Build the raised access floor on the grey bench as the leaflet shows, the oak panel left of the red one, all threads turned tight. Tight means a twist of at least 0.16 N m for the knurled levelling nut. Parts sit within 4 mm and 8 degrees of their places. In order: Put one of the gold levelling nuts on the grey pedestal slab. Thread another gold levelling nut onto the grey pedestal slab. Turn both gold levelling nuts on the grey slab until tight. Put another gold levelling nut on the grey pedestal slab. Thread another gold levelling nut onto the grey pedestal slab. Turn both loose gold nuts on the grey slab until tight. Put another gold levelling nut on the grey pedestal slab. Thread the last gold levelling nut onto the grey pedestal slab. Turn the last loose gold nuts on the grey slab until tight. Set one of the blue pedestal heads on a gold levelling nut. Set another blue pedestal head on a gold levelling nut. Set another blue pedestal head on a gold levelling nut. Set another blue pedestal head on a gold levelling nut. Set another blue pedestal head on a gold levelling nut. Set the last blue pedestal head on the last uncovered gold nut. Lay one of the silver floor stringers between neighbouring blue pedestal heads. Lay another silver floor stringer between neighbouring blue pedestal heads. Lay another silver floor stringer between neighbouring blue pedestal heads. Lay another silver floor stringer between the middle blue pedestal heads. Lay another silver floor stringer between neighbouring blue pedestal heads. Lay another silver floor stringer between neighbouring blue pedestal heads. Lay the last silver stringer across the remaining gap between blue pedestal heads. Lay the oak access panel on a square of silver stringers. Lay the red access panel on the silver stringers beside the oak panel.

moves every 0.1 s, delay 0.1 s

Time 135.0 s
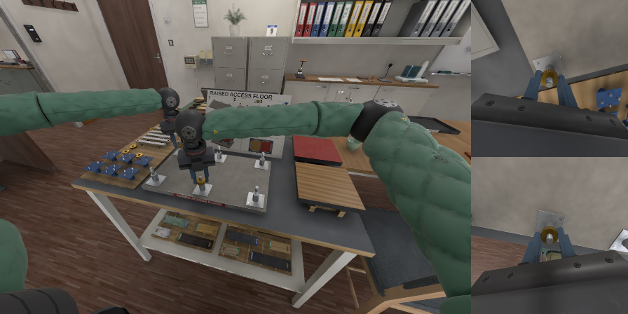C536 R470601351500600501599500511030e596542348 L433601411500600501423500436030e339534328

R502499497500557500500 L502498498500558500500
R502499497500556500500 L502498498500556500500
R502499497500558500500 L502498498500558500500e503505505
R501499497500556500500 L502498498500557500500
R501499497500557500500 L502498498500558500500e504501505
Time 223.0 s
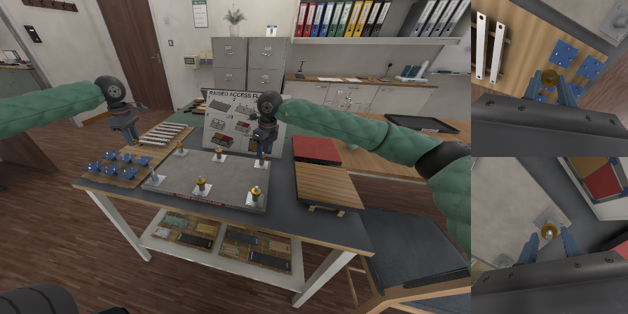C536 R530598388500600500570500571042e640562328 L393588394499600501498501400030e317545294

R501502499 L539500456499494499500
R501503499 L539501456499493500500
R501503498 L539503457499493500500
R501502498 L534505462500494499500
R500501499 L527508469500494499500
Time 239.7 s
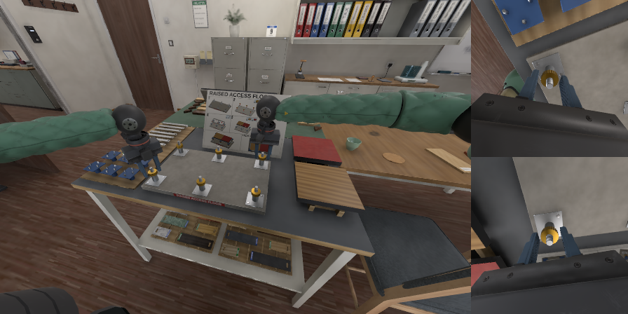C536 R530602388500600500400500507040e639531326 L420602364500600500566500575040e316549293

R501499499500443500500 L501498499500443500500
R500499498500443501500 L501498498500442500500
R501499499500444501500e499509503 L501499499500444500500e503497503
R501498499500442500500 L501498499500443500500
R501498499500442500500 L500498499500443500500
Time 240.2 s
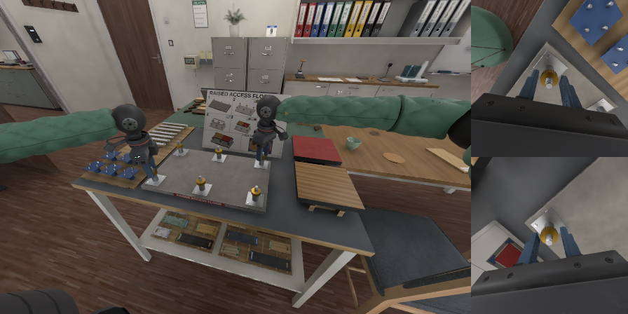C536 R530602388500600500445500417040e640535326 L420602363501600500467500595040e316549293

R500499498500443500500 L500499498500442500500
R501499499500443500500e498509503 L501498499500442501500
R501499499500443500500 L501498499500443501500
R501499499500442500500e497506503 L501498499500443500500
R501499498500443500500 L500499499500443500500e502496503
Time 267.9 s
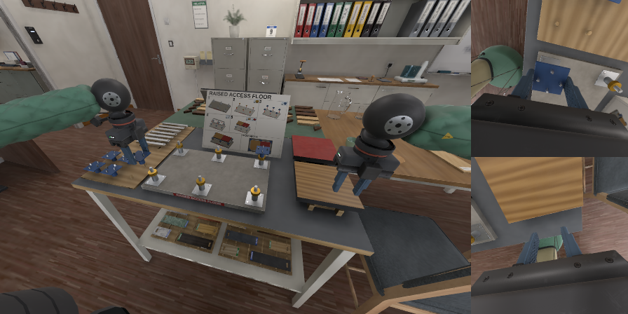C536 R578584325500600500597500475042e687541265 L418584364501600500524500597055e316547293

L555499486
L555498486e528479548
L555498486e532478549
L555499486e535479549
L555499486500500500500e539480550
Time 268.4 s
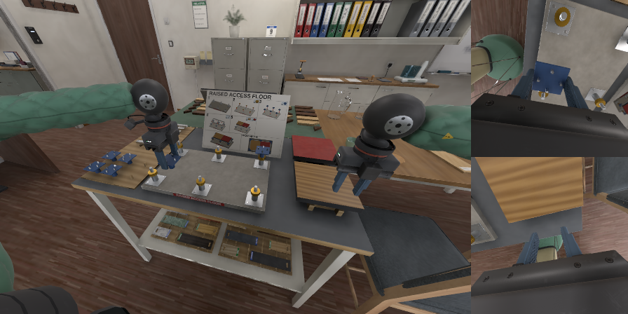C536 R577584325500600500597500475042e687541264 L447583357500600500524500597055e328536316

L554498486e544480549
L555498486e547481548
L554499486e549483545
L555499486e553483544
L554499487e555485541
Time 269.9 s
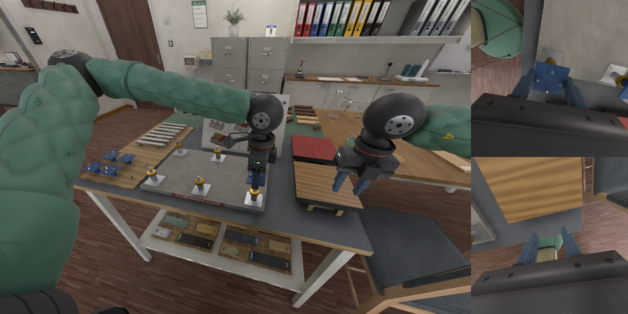C536 R577584324500600500597500475042e686540264 L517588339500600500524500597055e395516366

L499498499
hold
hold
hold
L497499500
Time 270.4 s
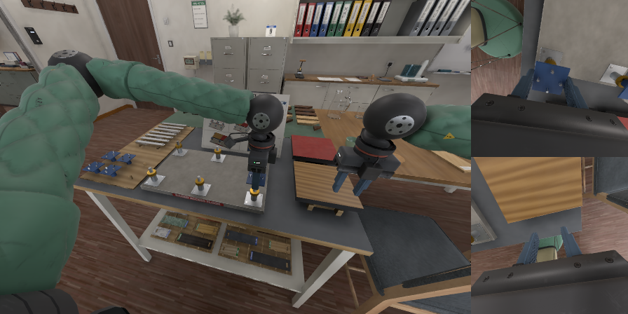C536 R577584324500600500597500475042e686540264 L517588340500600500524500597055e395516366

L496499499
hold
L499498499
hold
hold
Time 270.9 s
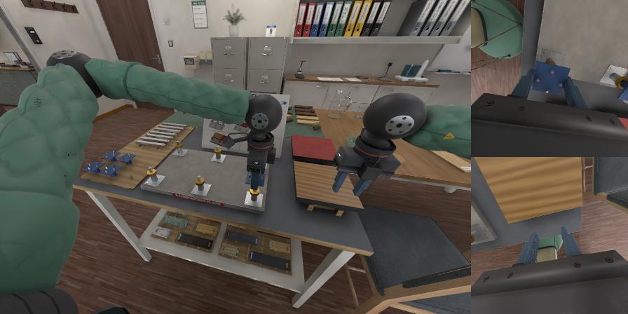C536 R577584324500600500597500475042e686540264 L516588340500600500524500597055e395517366

L500499500
L501500500500499500500
L500502500
L500503499
L499504499
L499504499
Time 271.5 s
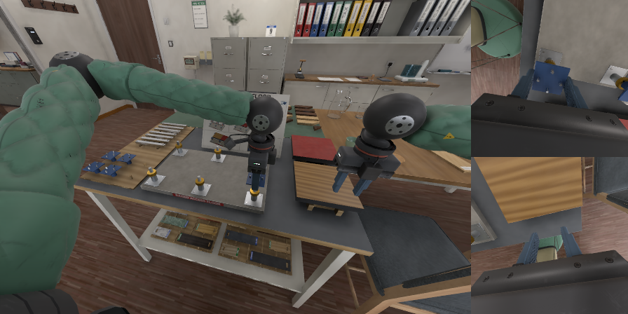C536 R577584324500600500597500475042e686540264 L517589340500600500523500597055e395517366

L499505499
L499504499
L499504499
L499505499
L499505499
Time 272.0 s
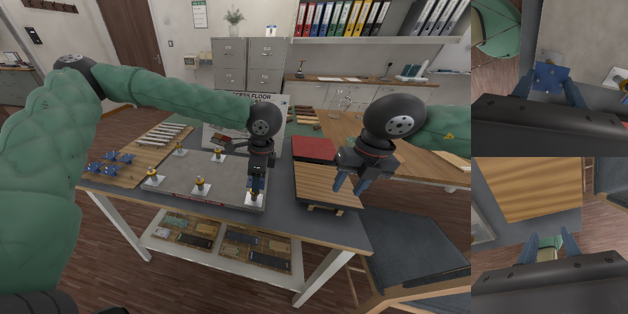C536 R577584324500600500597500475042e686540264 L517592340500600500524500597055e396519367

L499503499e501501501
Le500501501
L499499499
hold
hold
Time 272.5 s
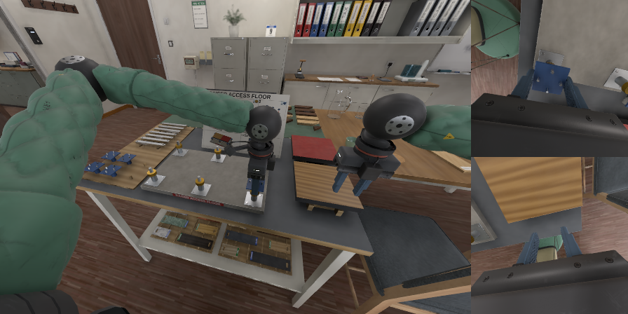C536 R577584324500600500597500475042e686540264 L517594340500600500524500597055e396520367

L499500499500500500513
hold
hold
hold
L499495499
L499484499
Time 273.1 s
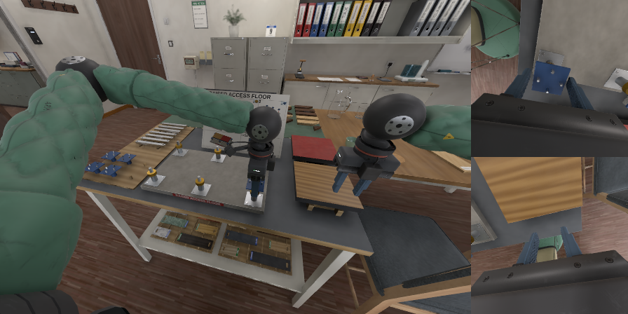C536 R577584324500600500597500475042e686540264 L517595340500600500524500597068e396520367

L495473501
L478473508e472493487
L460478514e453500480
L450486518e445508476
L447493519e445514474
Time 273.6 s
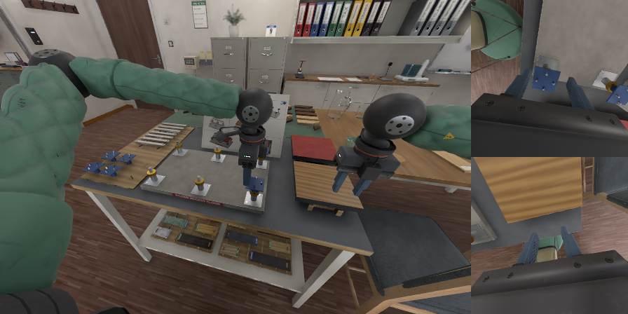C536 R577584324500600500597501475042e686540264 L508584343500600500523500597068e384516362

L447497520e445515471
L448498520e447516469
L448498519e451518468
L448499519e455518467
L447499520e456519465
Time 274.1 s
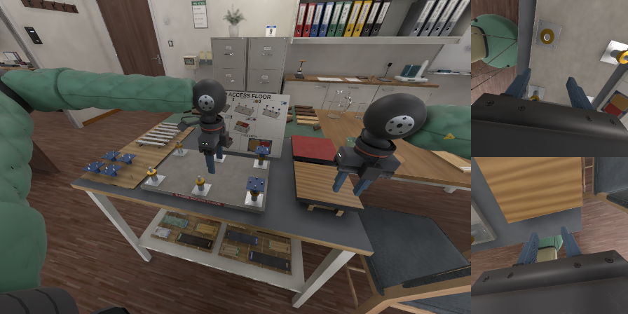C536 R577584324500600500597500475042e687540264 L481582354500600500524500597068e356524345

L447499519500500500500e460519464
L448499519e465518465
L447499520e466519464
L447499520e470518465
L447498520e475516467
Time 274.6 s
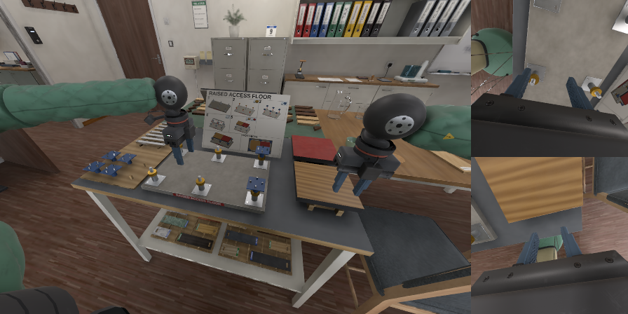C536 R577584325500600500597500475042e687540264 L453583365501600500524500597068e334533324

L448498519e478515469
L448499519e481515471
L448499519e484513473
L450499519e487510476
Re499498502 L449498520
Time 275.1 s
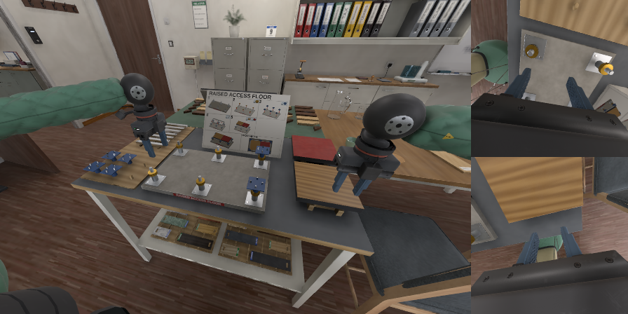C536 R577584325500600500597500475042e687541264 L425583376501600499524500597068e321542305

L449497520
R501499499 L450499519
L450502519
L450506519
L451512518
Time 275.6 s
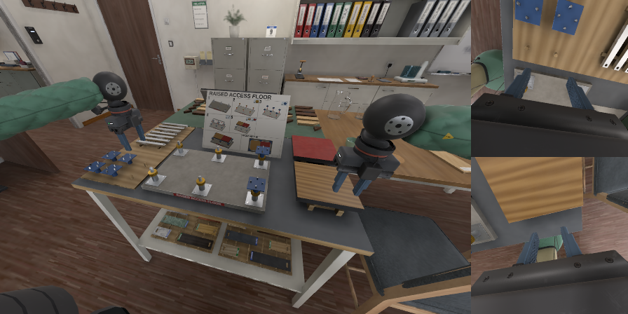C536 R578584325500600500597500475042e687540264 L397584387501600499524500597068e315548293

L456522516
L464529514
L477533509
L490530503
L498527501
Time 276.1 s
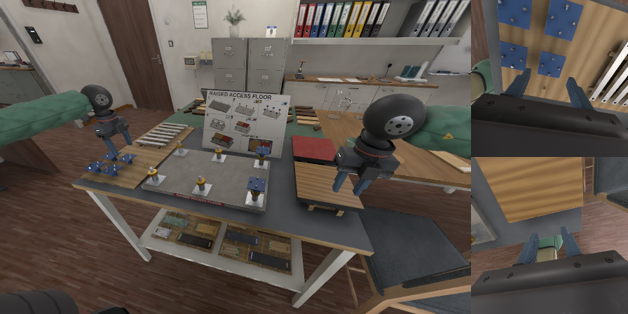C536 R578584325500600500597500475042e688540264 L376597395501600499524501597068e313552286

L501525499501501500500
L502519499
L501512499
L501504499
hold
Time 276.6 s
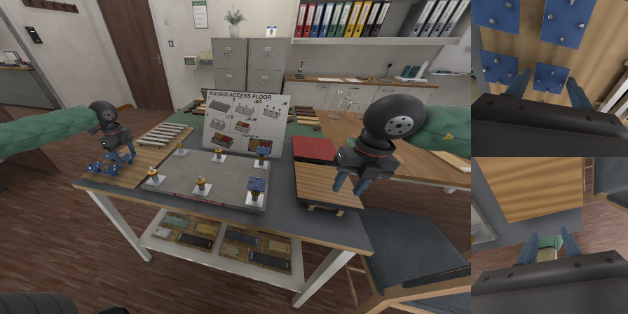C536 R578584325500600500597500475042e688540264 L375609395500600500524500597068e313553285

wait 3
L501498499
L502497499
L503497499
hold
hold
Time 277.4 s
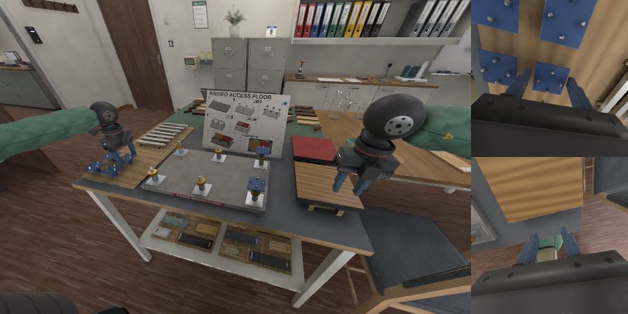C536 R578584325500600500597500475042e688540264 L376609395500600500524500597068e313553286

hold
L500498499500500500477
hold
hold
hold
L501493499
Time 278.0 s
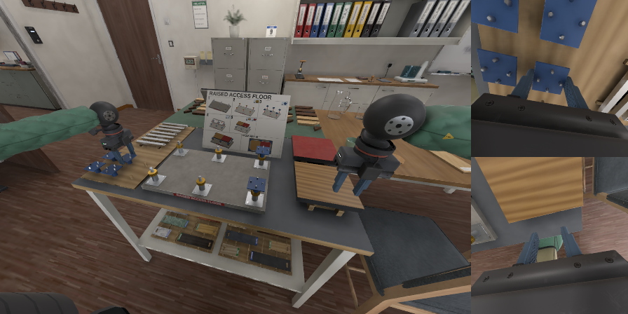C536 R578584325500600500597500475042e688540264 L376609395500600500524500597055e313553286

L501481499
L504467499
L511454499
L522452500
L536459501e511485527
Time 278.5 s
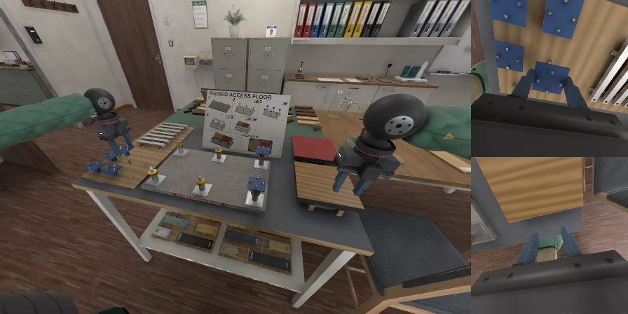C536 R578584325500600500597500475042e688540264 L379595395501600500524499597055e313552287

L546471502e513482532
L552480502
L554489501500499500500
L555494501
L555496501
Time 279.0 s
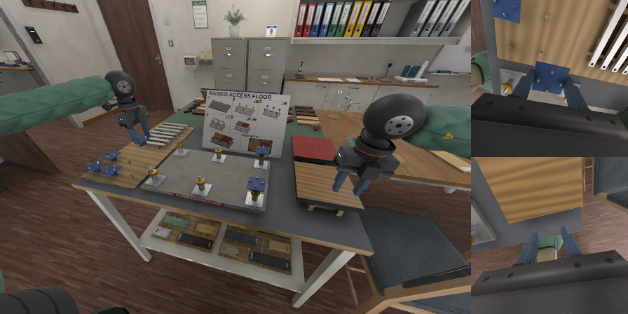C536 R578584325500600500597500475042e687540264 L404584397500600500524500597055e319544302

L557497501e524484540
L557498502e527483541
L555497502e528486540
L556497501e531487541
L556498501e534487541
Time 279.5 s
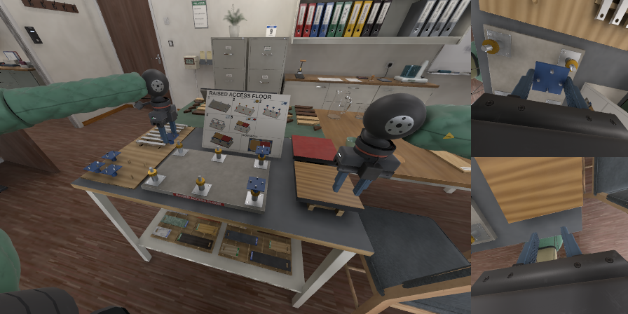C536 R577584325500600500597500475042e687540264 L433583398500600500524500597055e331537321

L557498501e536488541
L557498502e539490541
L556499502e542490540
L554501502e542491537
L551503501e541494534
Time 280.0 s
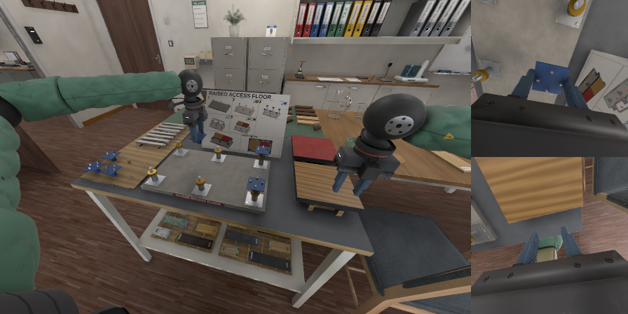C536 R577584324500600500597500475042e687540264 L463584399500600500524500597055e349530340

L544505500e537496529
L531507500500500500500
L517506500
L505504500
hold
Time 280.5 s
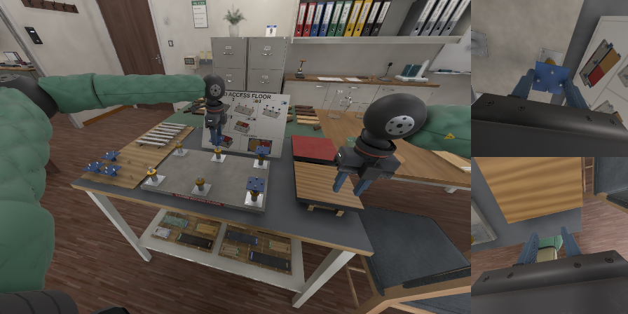C536 R577584324500600500597500475042e686540263 L480588400500600500524500597055e363528352

hold
L500498499
hold
hold
L499498499
